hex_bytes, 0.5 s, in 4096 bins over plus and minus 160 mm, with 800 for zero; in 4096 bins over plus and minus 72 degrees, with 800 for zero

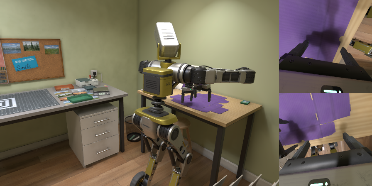R 482 423 1292, 14 98 10, 60 -1 -80, 110. L 412 499 1446, -5 100 -4, -80 -7 -60, 107. Base. Camera 531, 0 29 96, 100 -1 0

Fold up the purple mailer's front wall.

8008008008008008000007FD81295C86B7FD800076800800800
